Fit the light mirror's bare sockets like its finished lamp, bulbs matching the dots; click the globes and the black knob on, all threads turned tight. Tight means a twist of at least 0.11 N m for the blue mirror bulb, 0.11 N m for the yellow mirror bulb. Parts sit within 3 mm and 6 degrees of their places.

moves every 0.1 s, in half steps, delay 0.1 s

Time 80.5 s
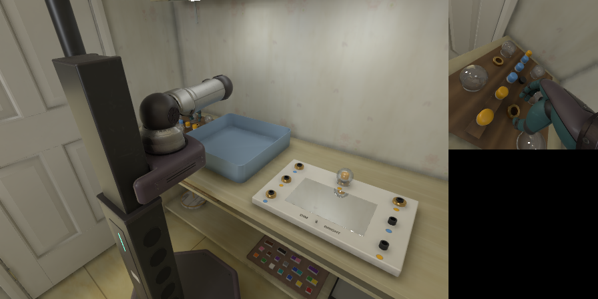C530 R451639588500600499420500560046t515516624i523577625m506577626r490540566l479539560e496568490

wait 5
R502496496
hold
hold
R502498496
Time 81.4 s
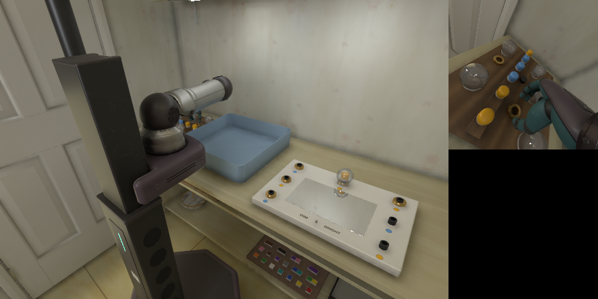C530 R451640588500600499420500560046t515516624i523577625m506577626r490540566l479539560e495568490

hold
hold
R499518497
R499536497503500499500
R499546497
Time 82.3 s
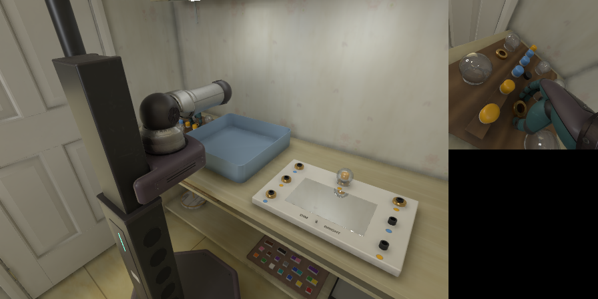C530 R451648588500600500420500560046t515516624i523577625m506577626r490540566l479539560e494572490

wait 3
Rm500500499
R499500497
R499500497
hold
Rt499500500m500500501
hold
hold
Rt500505500i500495500m500495500
hold
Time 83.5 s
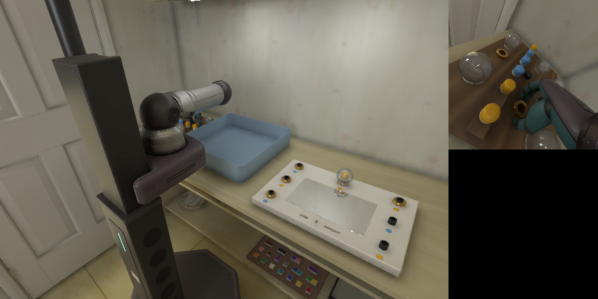C530 R451648588500600500420500560044t515517624i523576625m506576625r490540566l479539560e494573490

Rt500505500i500495500m500495500
Rt500504500i500495500m500495500
Rt500504500i500495500m500495500
Rt500505500i500495500m500495500
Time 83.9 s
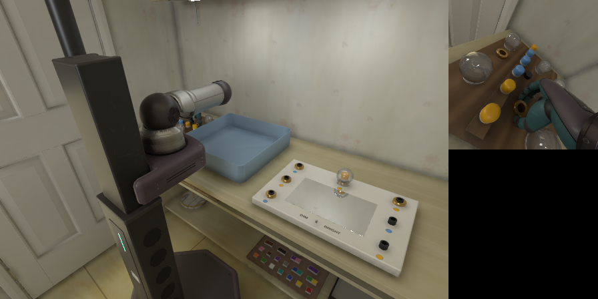C530 R451648588500600500420500560035t515520625i524571626m506570625r490540566l479539560e494573490

Rt500505500i500495500m500499500
Rt500501500i500494500
Rt500507499i500497499m500496499r500500499l500500499
Rt501514497i499494498m500493498r500500497l500500498
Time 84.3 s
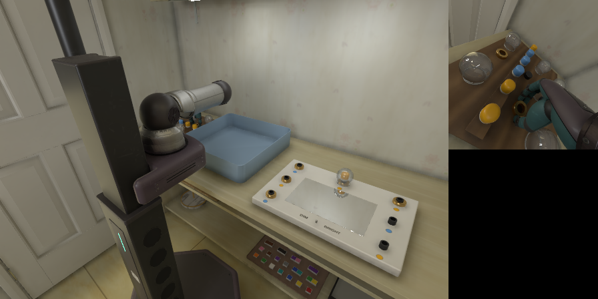C530 R451648588500600500420500560032t515521625i524567626m506568626r490540566l479539560e494573490

Rt502520495i499492497m500491497l501500497
Rr500500497
Rt502520495i499491498m499491497r500500497l501500497
R499498497r500500497
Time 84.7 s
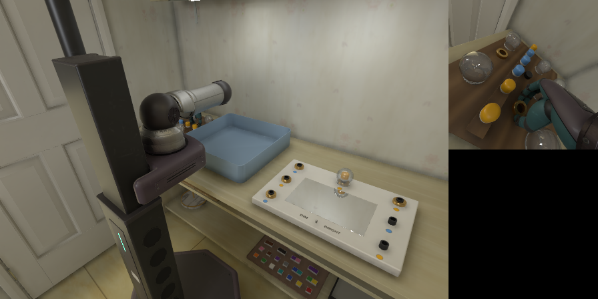C530 R451648588500600500420500560029t515523624i524567625m507567625r490540563l479539557e494573490

R499490497r500500497l500500498
R499474497r500500497l500500498
R505446491500502500500e519472490
R510414482500508500500i498490497r500501498l500501498e539448478
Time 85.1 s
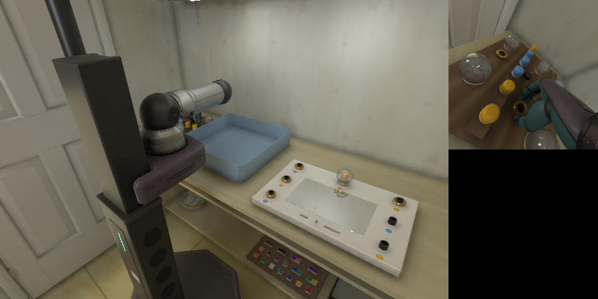C530 R451645587500600500420500560029t515523624i524567626m506567625r490540559l479539553e495571490

R524392465500516500500
R536388442500520500500
R554402418500524500500r499501499l500501499
R567424395499524502500
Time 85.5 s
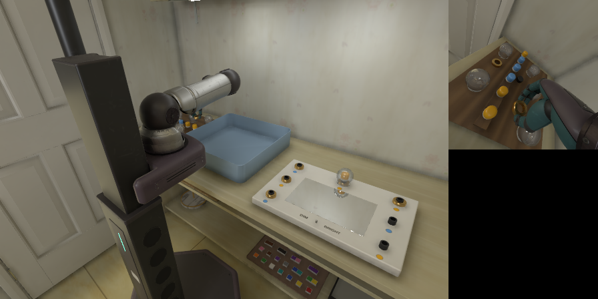C530 R455630582500600501425500567029t515523624i523567625m505567625r491541558l479540552e503561485

R576450382499524502500e594416392
R581470374499524502500t501519495r500501499l500501499e586428385
R582484372499524502500e575432381
R581492369500524500500e562434379
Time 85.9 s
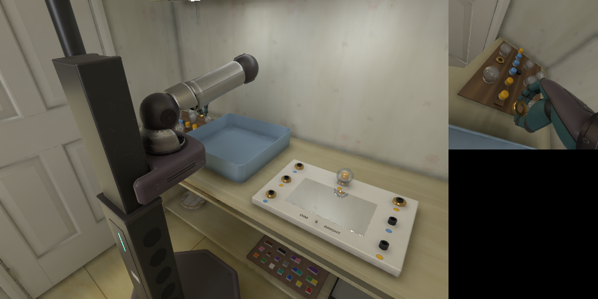C530 R469622562500600501437499577029t515523624i523567625m505567625r490542556l478542551e521543464

R581498369498524499500
R583500370498524499500
R583500370497524501500
R583498370499524502500
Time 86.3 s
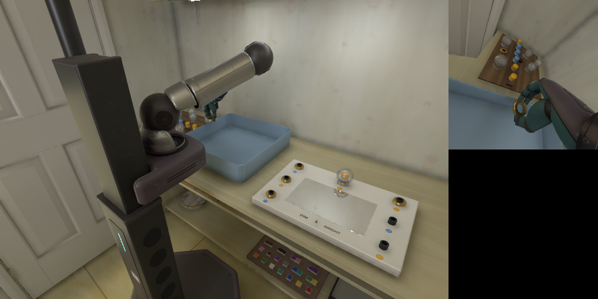C530 R481622544500600501446500584029t515523624i523567625m505567625r490542556l478542551e527535450

R582500372499524502500e521458370
R582500372500524500500e513464368
R582500372500524500500e505468366
R582500372498524499500e500476363
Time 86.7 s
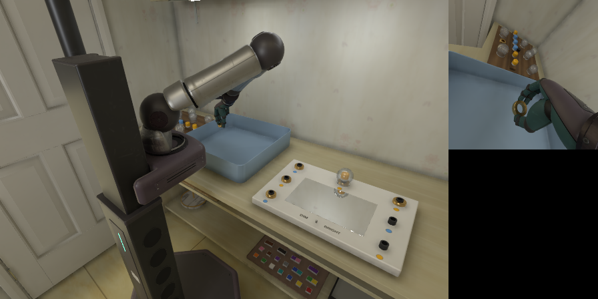C530 R494622524500600501458499591029t515523624i523567625m505567625r490542556l478542551e531527429

R582498372498524499500
R583500374500524500500
R583500374500524500500
R582500372499524502500
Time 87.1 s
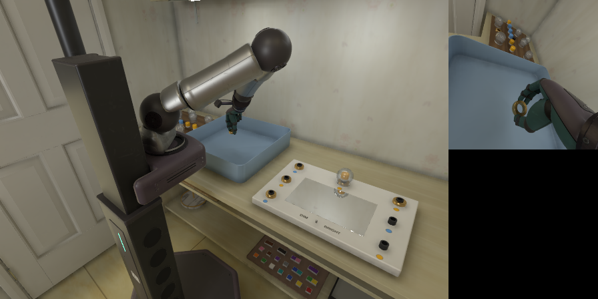C530 R507622503500600501470499596029t515523624i523567625m505567625r490542556l478542551e530524406

R582500372497524501500
R582500372498524499500e456520357
R581498374500524500500
R581498374500524500500t500518495m501492497r500501500
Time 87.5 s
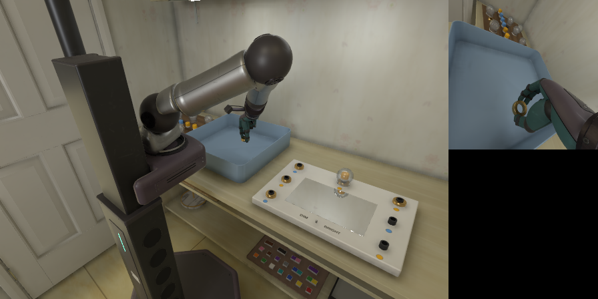C530 R523622481500600501485499599029t515523624i523567625m505567625r490542556l478542551e523527377

R582500372500526500500
R581500374498526499500
R581500374498524499500e430534400
R581500374498524499500
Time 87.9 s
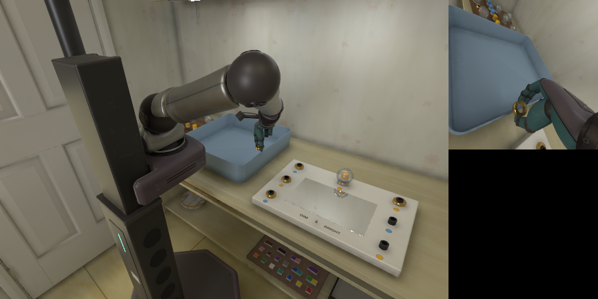C530 R534622463500600500498500600029t514523624i523567625m507567625r490543556l478542551e515530363

R581498374500524500500
R581498374500524500500
R581500374500524500500e441534442
R581500374500524500500t502519496e444532448
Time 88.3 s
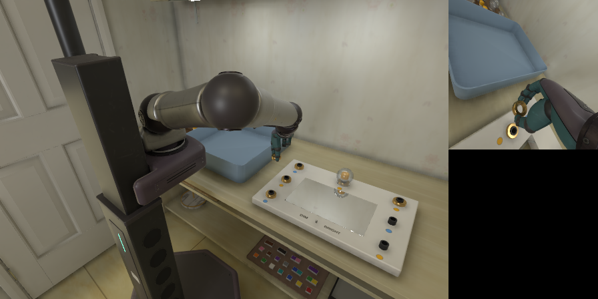C530 R547622443500600501511499599029t514523624i523567625m507567625r490543556l478542551e504536349

R583500374500524500500e452532458
R583500374498526499500e459528466
R583500374498526499500e467528473
R581500374497524501500e475524479
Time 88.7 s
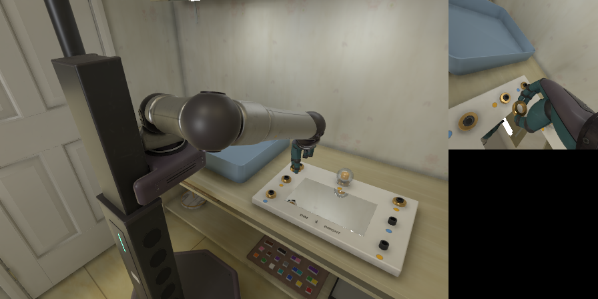C530 R563622420500600501526499597029t514523624i523567625m507567625r490543556l478542551e494542340

R581498374500524500500e482526483
R581498374500524500500
R583498374500524500500
R582500376498524499500t503519495
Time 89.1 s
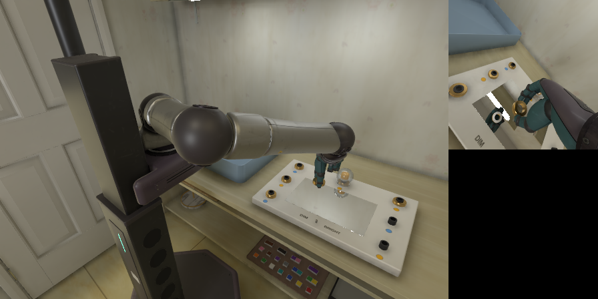C530 R574622402500600501537499593029t514523624i523567625m507567625r490543556l478542551e492545338

R582502376498524499500
R582502376498526499500e518528505
R580508375498526499500e527536508
R580514375500524500500e533542514
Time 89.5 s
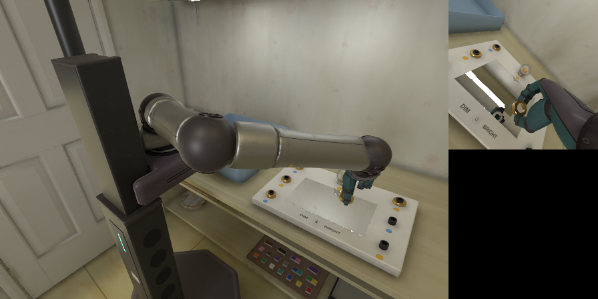C530 R588623382500600501549500587029t515523624i523567625m507567625r490543556l478542551e493549338

R576530382500524500500e544548520
R571552393498524499500e546556523
R556566415498522499500e542558523
R535570444498516499500e532554517
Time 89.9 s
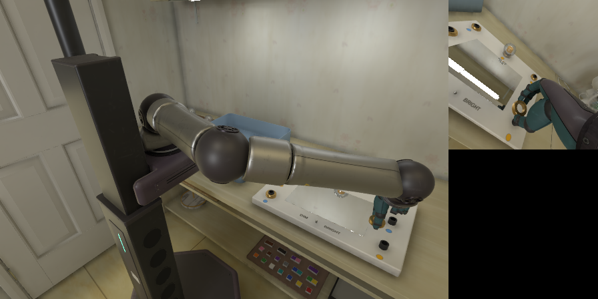C530 R600628363500600501561499580029t515523624i523567625m507567625r490543556l478542551e499557341

R518558471e518542512
R506536489
hold
hold
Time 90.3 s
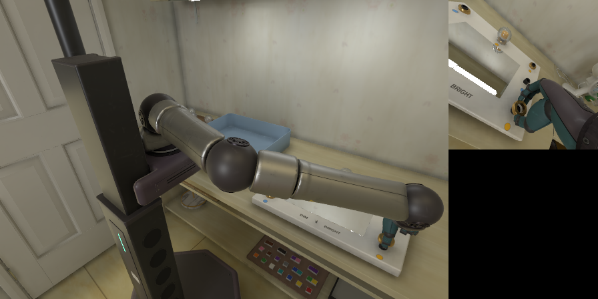C530 R604637358500600501565500576029t515523624i523567625m507567625r490543556l478542551e503564343

hold
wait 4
R497498505
hold
hold
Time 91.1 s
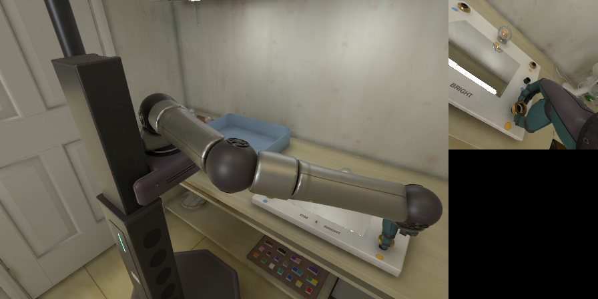C530 R603637358500600500565500576029t515523624i523567625m507567625r490543556l478542551e503564343

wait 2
R500500500
R500506500
R500510500
R499512502
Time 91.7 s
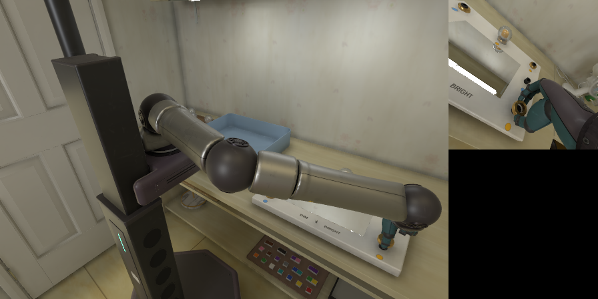C530 R604637358500600500565500576029t515523624i523567625m507567625r490543556l478542551e503564343

R499512502
hold
R497504501
hold
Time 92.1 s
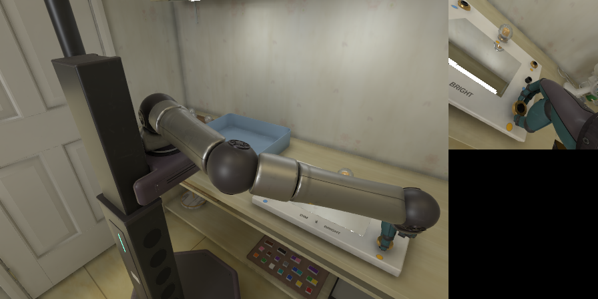C530 R604640359500600500565500576029t515523624i523567625m507567625r490543556l478542551e504565343

hold
hold
R499510502
R499520502
R499520502
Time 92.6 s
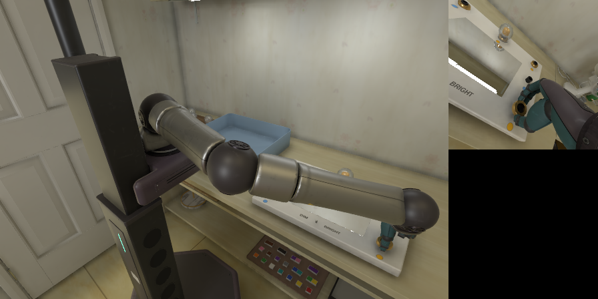C530 R603640358500600500565500576029t515523624i523567625m507567625r490543556l478542551e503566343

hold
hold
hold
Rt501514497i499493498m499493498
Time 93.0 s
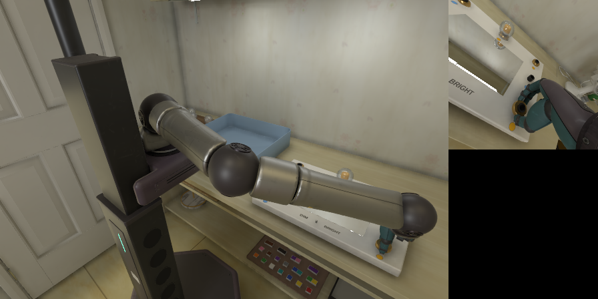C530 R604643358500600500565500576029t515523624i523567625m507567625r490543556l478542551e504567344

Rt500505499i500497499m500498499
R499498502t500499500i500501500m500501500
R499494502t500497500i500503500m501503500
R497472501t500495500i500505500m500505500
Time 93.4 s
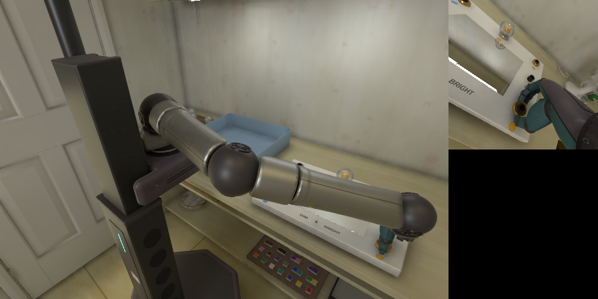C530 R604643359500600500565500576032t515521624i524568625m506568625r490543556l478542551e504567344

R494446506t500492500i500510500m500510500r500498503l500498504
R479416521500498500500t500496500i500507500m500507500r500499503l500499503
R463400541500494500500t500499500m500504500r500498506l501498506e462430477
R440406567500492500500r500499504l501499503e446428470
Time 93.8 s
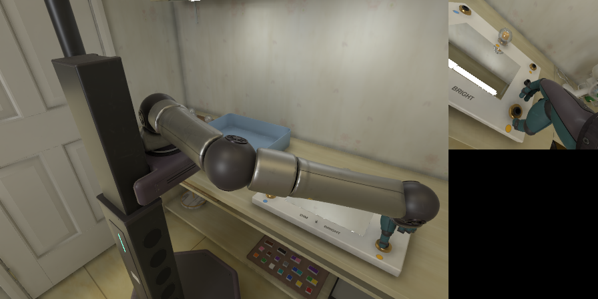C530 R601632361500600500564500577047t515515624i524577625m507577626r490541560l478540555e501559341

R422422587500490500500t500501500l500500503e436422471
R409446603500490500500r500500502l500500502e443394487
R401466612500490500500r500500502e458370509
R396484614501490503500r500500502l500500502e469362527
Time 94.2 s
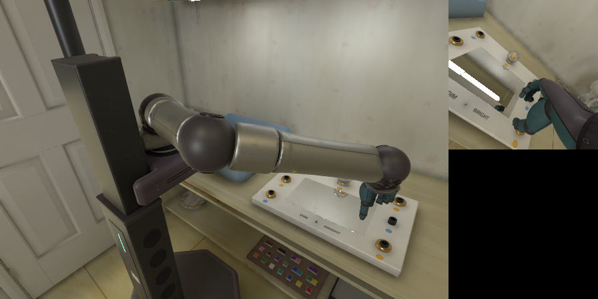C530 R591622374501600500560500580047t515516624i524577625m507578626r490541563l478539558e493549338

R393494615501490503500r500500502e476374535
R394500613501490503500l501500501e480394537
R393500615502490501500e481414535
R395500616500490500500
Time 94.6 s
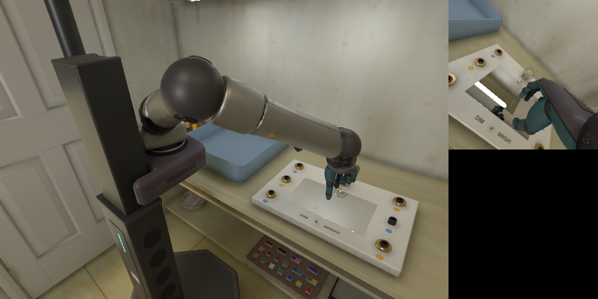C530 R574621392500600500555500583046t515516624i524577625m507578626r490541566l479539559e489528343

R395500616500490500500
R395500616500490500500
R395500616502490501500
R395500616502490501500
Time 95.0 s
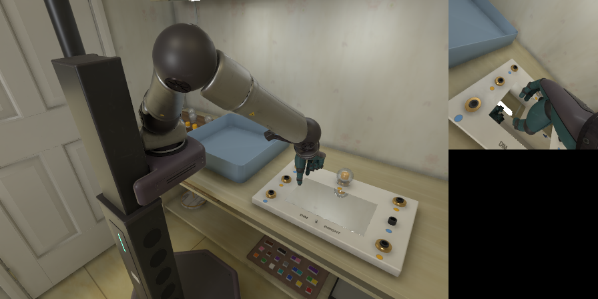C530 R556621413500600500550500586046t515516624i524577625m507578626r490541566l479539560e487515350

R395500616502490501500
R397498617500490500500
R397498617500490500500
R397498617500490500500
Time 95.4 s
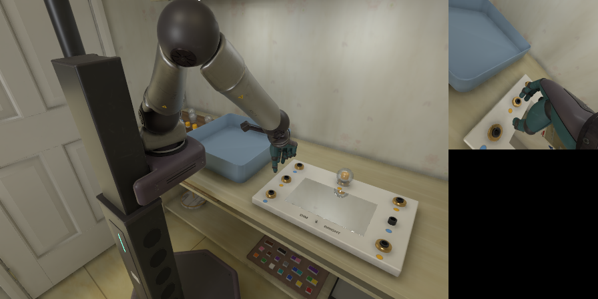C530 R540621432500600500545500589046t515516624i524577625m507578626r490541566l479539560e489507359

R395500616500490500500
R396500614500490500500
R396500614502490501500
R396500614502488501500
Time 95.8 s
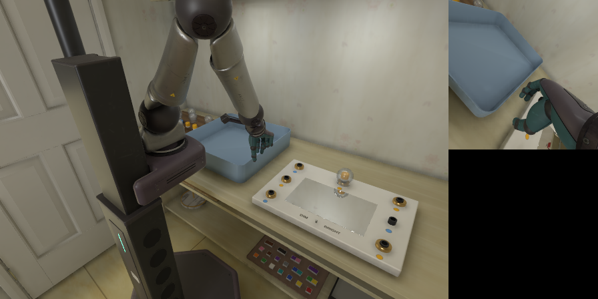C530 R526621448500600500541500591046t515516624i524577625m507578626r490541566l479539560e494500371

R396500614502488501500
R396498614500490500500
R396498614500490500500
R395498616500490500500
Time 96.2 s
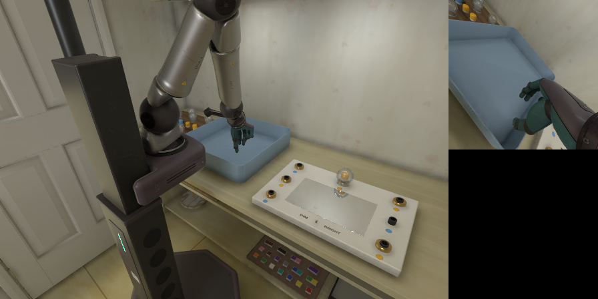C530 R510621466500600500536500593046t515516624i524577625m507578626r490541566l479539560e500493393

R395498616500490500500e493484658
R395498616501490498500e480490651
R396498614501488498500e471496644
R394500613500488500500
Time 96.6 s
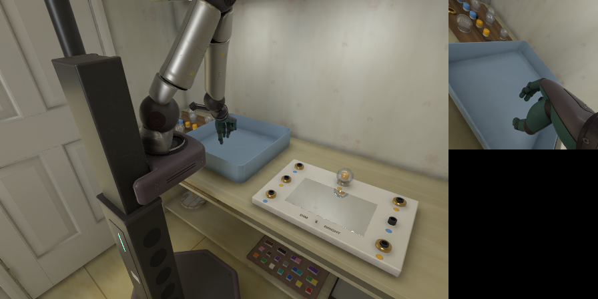C530 R492621487500600500530500595046t515516624i524577625m507578626r490541566l479539560e498490424

R394498613500488500500
R393498615502490501500
R393498615502490501500
R393498615502490501500e436514599
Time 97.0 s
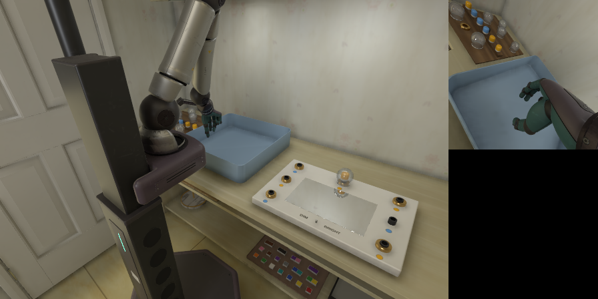C530 R475621506500600500524500597046t515516624i524577625m507578626r490541566l479539560e490490444

R394498613500488500500e433516593
R394498613500488500500e431520588
R394496613501488498500
R394498613503490499500
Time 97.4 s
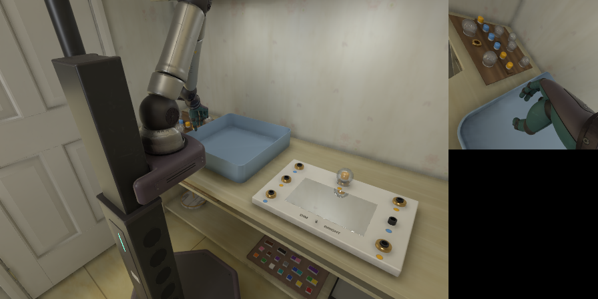C530 R461621522500600499519501598046t515516624i524577625m507578626r490541566l479539560e482492455

R394496613502490501500
R395498611502490501500e428534568
R395496611502490501500e435538564
R397498612502490501500e444546565
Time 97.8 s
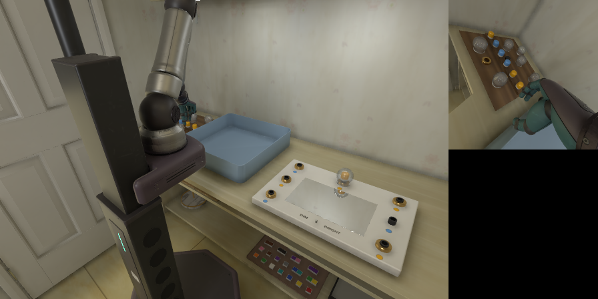C530 R445621541500600500513500599046t515516624i524577625m507578626r490541566l479539560e469496467

R397498612500490500500e454554566
R397502612500490500500
R398506610500490500500
R401518610502490501500
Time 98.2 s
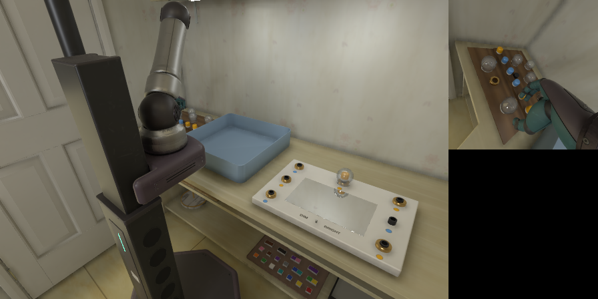C530 R428621560500600499508501600046t515516624i524577625m507578626r490541566l479539560e462504478

R404534604502490501500
R415560592502490501500
R431582576502490501500
R454588550502492501500
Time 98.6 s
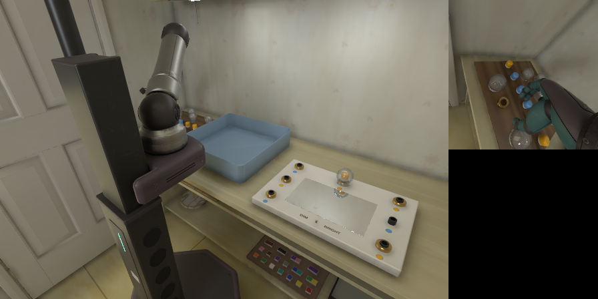C530 R412629578500600499502501600046t515516624i524577625m507578626r490541566l479539560e456524492

R474580527503494499500
R490552510
R496528503
hold
